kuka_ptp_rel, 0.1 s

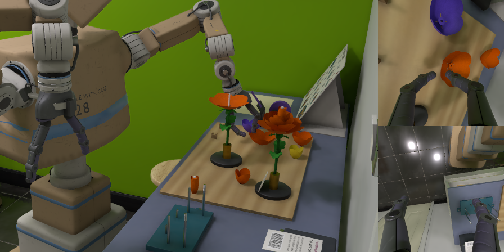R joints 164 40 -137 108 -84 47 48, 332 -363 236, 0 0 -100, 0 100 0, 126, tips 0 -74 146, 0 74 147. L joints 135 53 -137 123 -70 -10 2, 409 424 56, 33 23 -92, 79 46 40, 18, tips 0 17 146, 0 -18 147. Torso joints 386. Base. Camera 963 -981 651, -45 81 -36, 87 50 4

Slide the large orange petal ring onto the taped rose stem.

R: PTP_REL {A1 -0.04, A2 0.05, A3 0.01, A4 0.07, A5 0.05, A6 -0.06, A7 0.07}
L: PTP_REL {A1 -0.91, A2 0.20, A3 0.46, A4 -0.40, A5 0.04, A6 -0.49, A7 -0.37}
L: GRIP(15.5)
L: SET_thumb({thumb_x 0.0, thumb_y 1.6, thumb_z 1.0})
L: SET_index({index_x 0.0, index_y -2.0, index_z 1.0})
